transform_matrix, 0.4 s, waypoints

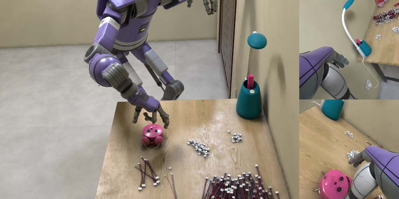R 633 -469 78, 4 -6 -100, 82 57 0, 96, tips 15 -12 123, 24 104 125, 6 105 125, -10 40 66. L 454 -15 313, 0 0 -100, -100 0 0, 96, tips 15 12 123, 21 -106 124, 4 -106 125, -13 -107 122. Camera 1414 -1057 913, -64 49 -60, 65 75 -9
right matrix: -0.566 0.824 0.037 0.633 0.822 0.567 -0.058 -0.469 -0.069 -0.002 -0.998 0.078; gripper: 0.096; thumb: 0.015 -0.012 0.123; index: 0.024 0.104 0.125; middle: 0.006 0.105 0.125; ring: -0.010 0.040 0.066
left matrix: 0.002 -1.000 -0.001 0.454 -1.000 -0.002 0.000 -0.015 0.000 0.001 -1.000 0.313; gripper: 0.096; thumb: 0.015 0.012 0.123; index: 0.021 -0.106 0.124; middle: 0.004 -0.106 0.125; ring: -0.013 -0.107 0.122

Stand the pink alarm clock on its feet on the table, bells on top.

right matrix: -0.566 0.824 0.037 0.632 0.822 0.567 -0.058 -0.468 -0.068 -0.002 -0.998 0.073; gripper: 0.095; index: 0.024 0.105 0.125; ring: -0.010 0.040 0.065
left matrix: 0.002 -1.000 -0.001 0.454 -1.000 -0.002 0.001 -0.015 -0.001 0.001 -1.000 0.313
